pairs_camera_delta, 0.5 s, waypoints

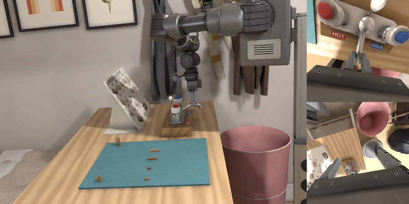R 306 -378 1887, 11 96 26, 98 -6 -16, 110. L 193 5 1653, 10 96 27, 8 -27 96, 18. Base. Camera 575, -10 -96 -26

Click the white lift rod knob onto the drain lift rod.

R: position x=+0 y=+0 z=+0 | L: position x=-1 y=+1 z=-5 rotation rx=+0.4 ry=+3.5 rz=+0.9 grip=-6 | base forward=+0 left=+0 turn_left=+0.0
